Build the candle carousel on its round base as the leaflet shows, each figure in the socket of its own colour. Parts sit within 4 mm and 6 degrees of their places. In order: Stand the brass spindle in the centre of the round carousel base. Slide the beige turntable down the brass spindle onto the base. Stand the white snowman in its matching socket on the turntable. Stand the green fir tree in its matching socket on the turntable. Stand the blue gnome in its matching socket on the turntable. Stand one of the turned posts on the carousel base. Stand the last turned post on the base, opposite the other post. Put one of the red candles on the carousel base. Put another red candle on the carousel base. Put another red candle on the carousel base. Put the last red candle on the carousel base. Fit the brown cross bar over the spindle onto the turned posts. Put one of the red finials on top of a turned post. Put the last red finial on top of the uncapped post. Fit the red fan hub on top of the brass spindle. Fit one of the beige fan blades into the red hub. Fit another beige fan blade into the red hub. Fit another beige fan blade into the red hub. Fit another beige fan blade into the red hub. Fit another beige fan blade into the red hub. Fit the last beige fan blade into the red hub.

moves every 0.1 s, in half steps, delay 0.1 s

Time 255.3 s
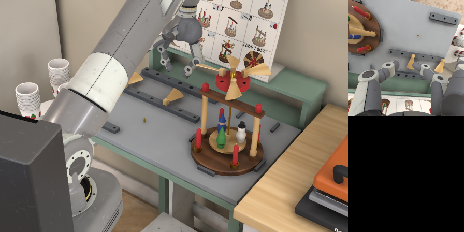C536 R507727622489599496413493549033t500470676i530624657m500527678r470624657e496629533

R472588534502512500500
R481578526502510500500
R489566516502506500500
R495544507
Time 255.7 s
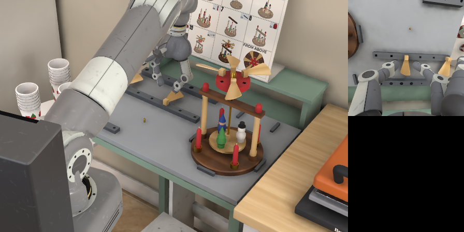C536 R501743629489599496418493557033t500470676i530624657m500527678r470624657e494642541

R500526502
R502512500
R500506500
hold
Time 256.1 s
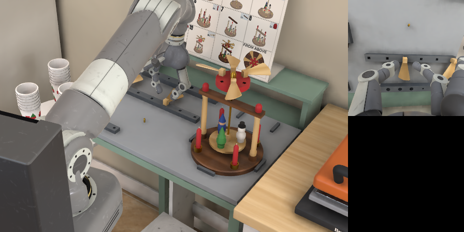C536 R500752630489599497419493558033t500470676i530624657m500527678r470624657e494645543

R500502500
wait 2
R500516500500502500500t500505500m500495500
R500528500
R500530500m500495500
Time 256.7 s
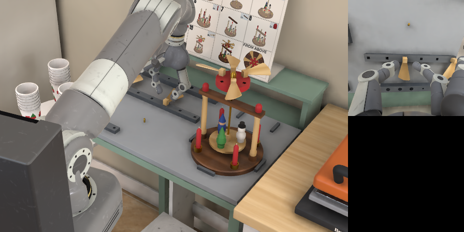C536 R500753630489599497419493558032t500471676i530624657m500526678r470624657e494646543

R502524500t500504500m500495500
R500514498t500504500m500495500
R500506500t500504500m500495500
Rt500504500m500495500
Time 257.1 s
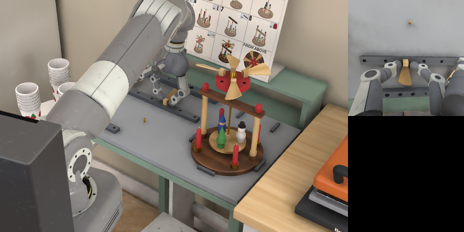C536 R500758630489599497419493559020t500476676i530624657m500520678r470624657e494648544

Rt500504500m500495500
Rt500504500m500495500
Rt500504500m500494500
Rt500501499m500496498
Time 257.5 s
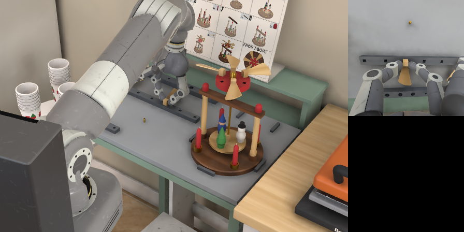C536 R500758630489599497419493559012t500480676i530624657m500515679r470624657e494649544

Rt500504498i500496503m500492496r500498502
Rt500506497i500493506m500488494r500493506
Rt500507497i500493506r500492507
Ri500492506r500492507
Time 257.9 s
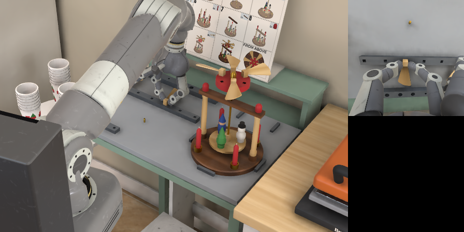C536 R500758630489599497419493559009t500481675i530621660m500513678r470622659e494649544

Rt500507498i500492506r500492506
R500500500i500492506r500492506
R500490500i500492505r500493505
R500478498i500492505
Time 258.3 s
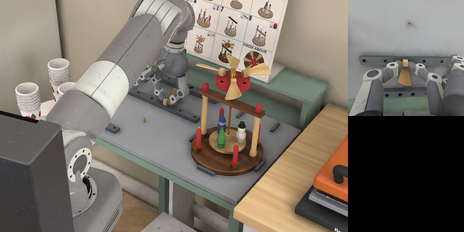C536 R500758630489599497419493559009t500481675i530612667m500513678r470612667e494649544

R499462496500506500500i500493504r500498501
R498450492500512500500i500492504
R499448486500522500500r500499500
R498452480500530500500i500494503r500496502
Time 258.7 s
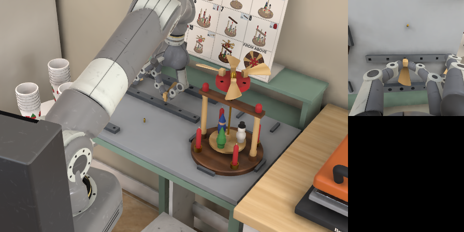C536 R500751630489599498421493561009t500481675i530604672m500513678r470607671e494642542

R497456476500536500500i500495502r500495503
R497458474500538500500r500494503
R497462476500540500500
R497464476500540500500
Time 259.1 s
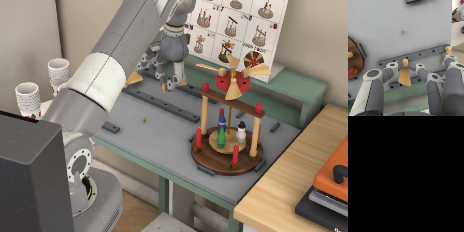C536 R500739625489599501441492580009t500481675i530595676m500513678r470603673e493630535

R497466476498538500500r500496502
R497466474498538500500
R497468476500538500500e489456467
R499468476500538500500
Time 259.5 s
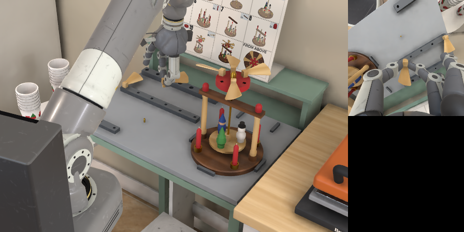C536 R499731619490599504468493595009t500481675i530595676m500513678r470598675e490620529

R499470474500538500500
R497470476500538500500
R497470476498538500500
R499470476498538500500
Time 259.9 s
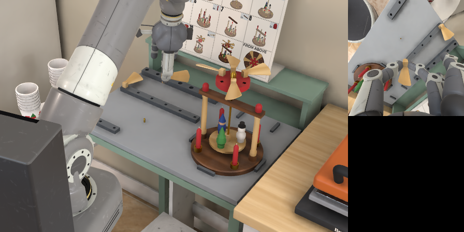C536 R499724614492599508498492600009t500481675i530595676m500513678r470597676e487611522

R499470476500538500500
R497470476500538500500
R499472476498538498500
R499474476498538498500
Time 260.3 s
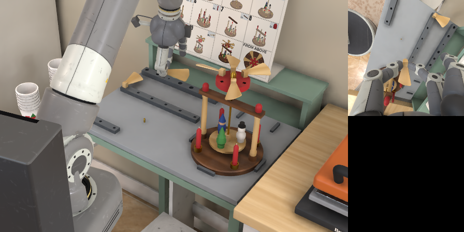C536 R499717609495599510524492597009t500481675i530595676m500513678r470597676e481604516

R502472477500538500500
R501472475500538500500
R503472475498538500500
R504474477498538500500
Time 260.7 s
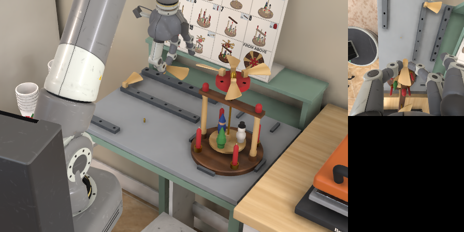C536 R499710603499599511555492583009t500481675i530595676m500513678r470597676e476598511

R505474476498538498500
R507474476498538498500
R507476476500538500500
R509476476500538500500
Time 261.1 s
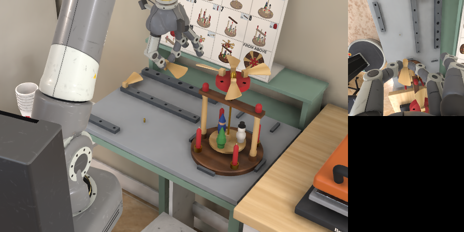C536 R501703598502600509577492563009t500481675i530595676m500513678r470597676e471594506

R511476475498538500500
R514478477498540500500
R516480476498540498500
R516480476498538498500
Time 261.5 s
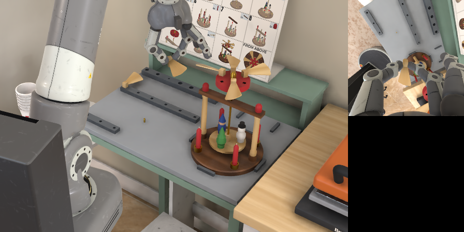C536 R503698592504600508593493537009t500481675i530595676m500513678r470597676e468591502

R516482476498538500500
R520484476498538500500
R522486477500538500500m500490496r500498500
R522486479500538500500
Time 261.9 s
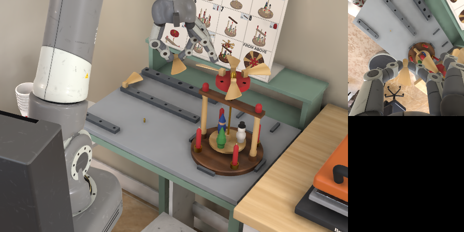C536 R507694588507600506599493512009t500481675i530595676m500513678r470597676e466590499

R524490477498538500500
R524492479498538500500
R529494480500538500500
R529496480500538500500
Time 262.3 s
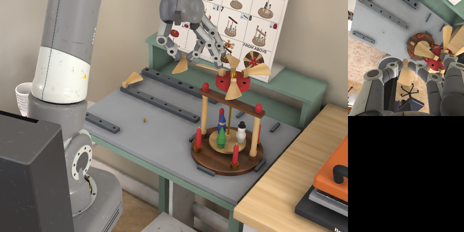C536 R512691583508600503598493482009t500481675i530595676m500513678r470595676e465589498

R531498480498538500500
R531500482498538500500
R531502482500540500500
R533504481500540500500
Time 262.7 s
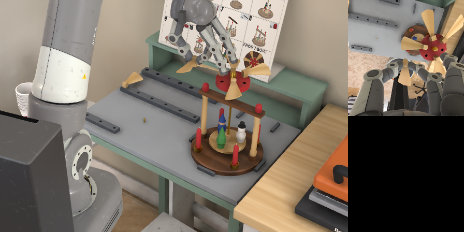C536 R519689578508600501588493454009t500481675i530595676m500513678r470595676e466589498

R535504483500538500500
R536506487500538500500
R536508487500538500500
R536512487500536500500
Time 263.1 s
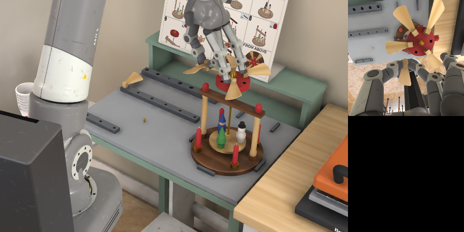C536 R527690574507600498567494426009t500481675i530595676m500513678r470595676e468590500

R531512490500532500500
R525512491500526498500e513506504
R517514494500518498500
R511512496502510500500
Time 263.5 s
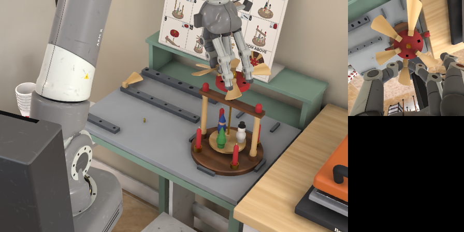C536 R534692572507600496547493412009t500481675i530595676m500513678r470595676e471592502

R504508499502504500500
hold
hold
R500502500
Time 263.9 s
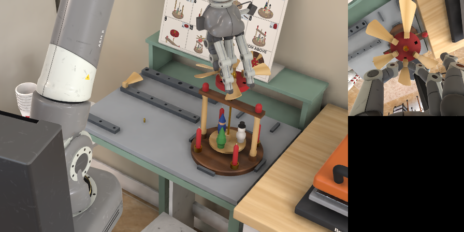C536 R536693571507600497543494410009t500481675i530595676m500513678r470595676e472592502

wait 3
R502506500
R502512498
R502512498
R500510500
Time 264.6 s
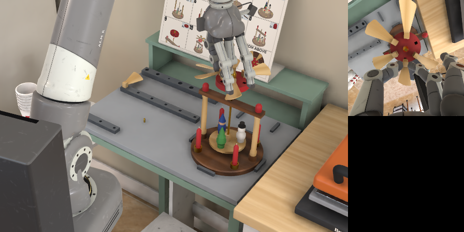C536 R536694571507600497543494410009t500481675i530595676m500513678r470595676e472593502

R500508500
hold
R500504500
hold
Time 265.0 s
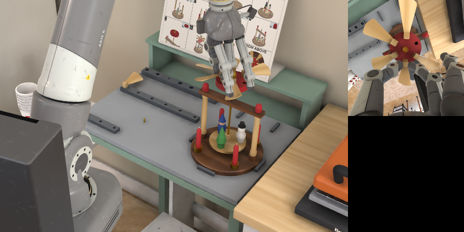C536 R536696571507600497543494410009t500481675i530595676m500513678r470595676e472593503

R500504500
hold
R500504498
hold
R500504500
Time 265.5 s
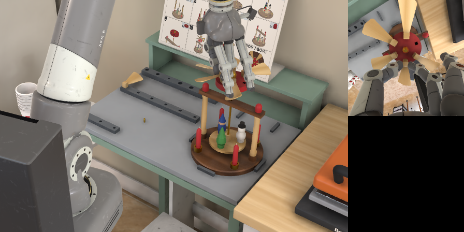C536 R536696571507600497543494410009t500481675i530595676m500513678r470595676e472593503

hold
hold
hold
hold
hold
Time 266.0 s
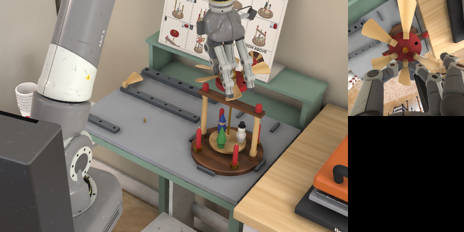C536 R536696571507600497543494410009t500481675i530595676m500513678r470595676e472593503

R498502500
hold
hold
Rt500508497m500491497
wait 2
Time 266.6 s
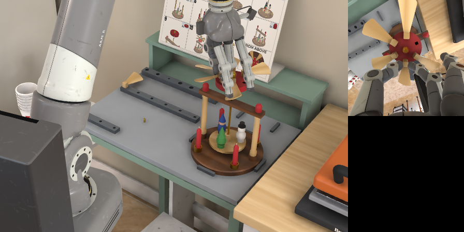C536 R536696571507600497543494410009t500481675i530595676m500514678r470595676e472593503

hold
hold
R500504500
hold
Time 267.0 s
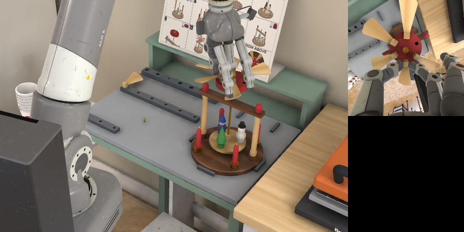C536 R536696571507600497543494410009t500482675i530595676m500514678r470595676e472593503

hold
hold
R500504500
hold
hold
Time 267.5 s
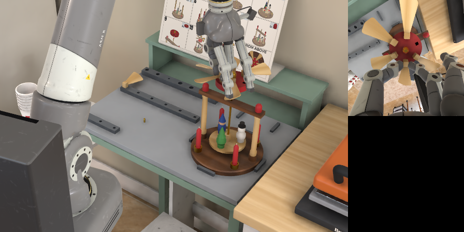C536 R536697571507600497543494410009t500482675i530595676m500514678r470595676e472593503

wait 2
R500502500496502499500
R498504502494502499500
R498506502494502499500
R498506502495502497500
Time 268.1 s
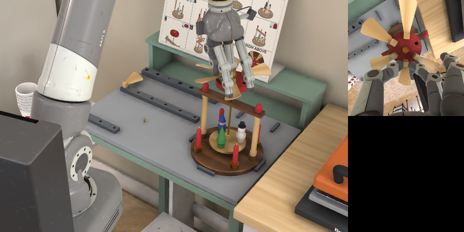C536 R536697571507600494542492410009t500482675i530595676m500514678r470595676e472594504

R500508500
R500508500498500498500
R500508500
hold
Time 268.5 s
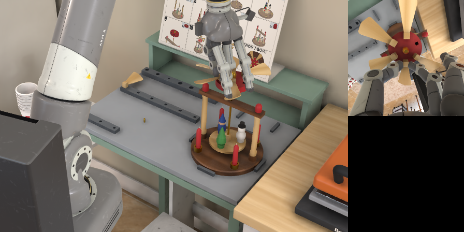C536 R536698572509599491541489410009t500482675i530595676m500514678r470595676e472594506

R498506500
hold
R500504500
R500504500
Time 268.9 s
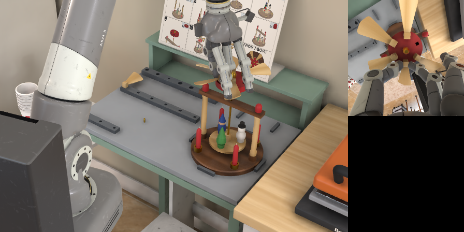C536 R536699572509599491541488410009t500482675i530595676m500514678r470595676e472595506

hold
hold
Rt500507498m500489496
hold
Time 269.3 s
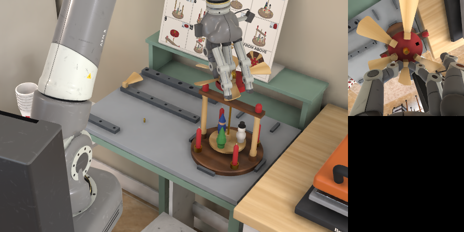C536 R536699572509599491541488410009t500482675i530595676m500514678r470595676e472595507

hold
R500504500t500503499m500494498
Rt500500499m500499500
Rt500498500m500501500
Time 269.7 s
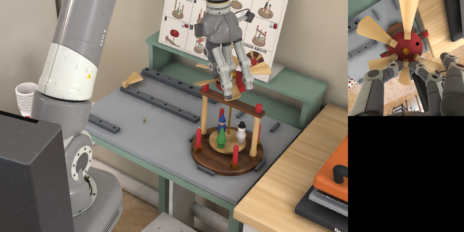C536 R536699572509599491541488410009t500482675i530595676m500514678r470595676e472595507

Rt500497500m500503500
Rt500496500m500504500
R500500498t500497500i500502499r500502499
R500494498t500497500
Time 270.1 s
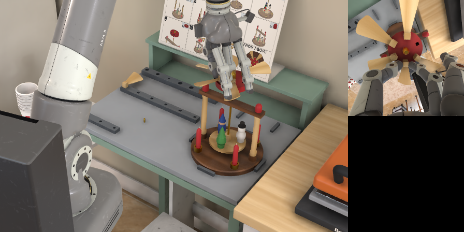C536 R536699572509599491541488410014t500480675i530595676m500516679r470595676e472595507

R500488500t500499500i500508496m500503499r500508496
R500486500t500501500i500515492m500502499r500515492
R500488500i500517490r500517490
R500494500t500501500i500516489r500515490
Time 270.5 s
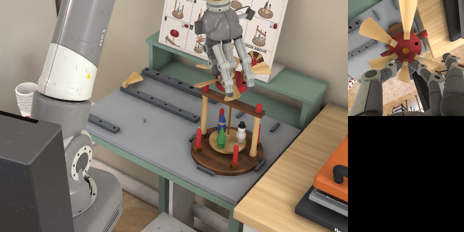C536 R536697572509599491541488410020t500477675i530603672m500520678r470603672e472594506

Ri500513490r500512491
Ri500510493r500509494
Rr500506496
R500500500t500494500i500503497m500505500r500504496
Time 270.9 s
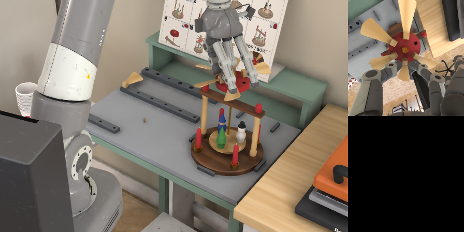C536 R536696572509599491541488410019t500478675i530619661m500521678r470618662e472594505

R497494505t500492500i500501499m500507500r500502498
R492486510i500502498r500504496
R480482522500496500500i500503497
R465482540500494500500i500504496
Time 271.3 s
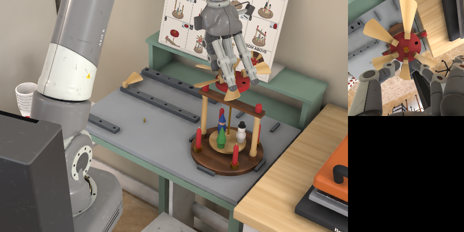C536 R535694573509599491541488410031t500472675i530622660m500526678r470621660e471594505

R450486557500492500500r500503497
R441496571500488500500i500505496
R436506576500488498500
R434516579502488498500i500503497r500503497
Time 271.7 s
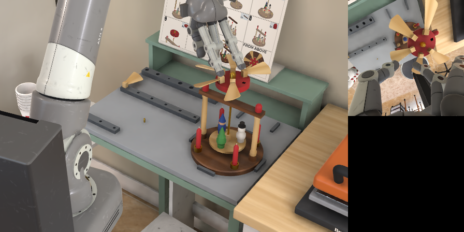C536 R525690584509599492547489413034t500470675i530622659m500528678r470620661e468595509

R434526579502486500500
R436532576502486500500r500503497
R437540574502488500500r500503497
R439544571502488500500r500503497
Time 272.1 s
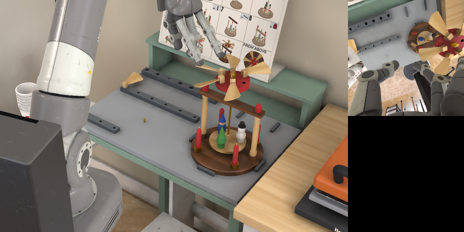C536 R510695601511599493555488418034t500470675i530625656m500528678r470619662e465600519

R440548569502486500500r500506494
R442552569504486499500
R444556568504488499500
R446560566504488499500e493542544
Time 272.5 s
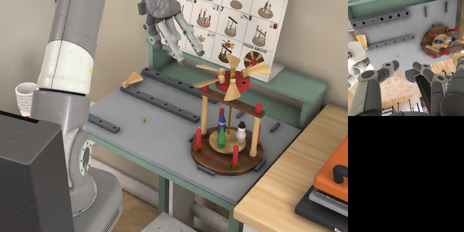C536 R497705617512599495563488423034t500470675i530625656m500528678r470618662e462609530

R448564566504486499500
R449564563504488501500
R447566562504488501500
R449568561504488501500
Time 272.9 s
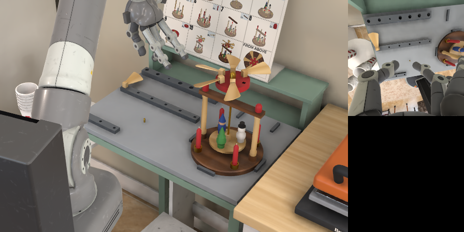C536 R484719632512599497570489430034t500470675i530625656m500528678r470619662e459621541

R453570560504488501500
R455572558504488501500
R458574555504488499500
R461574551504488499500
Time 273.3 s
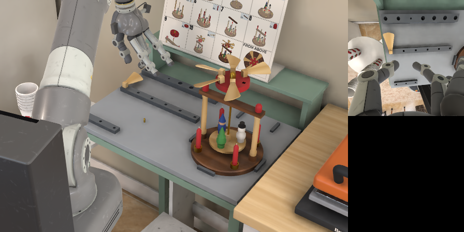C536 R473734645512599500576491436034t500470675i530625656m500528678r470619662e456637551

R469568539504492501500
R483560526504496501500
R493542514
R497526505
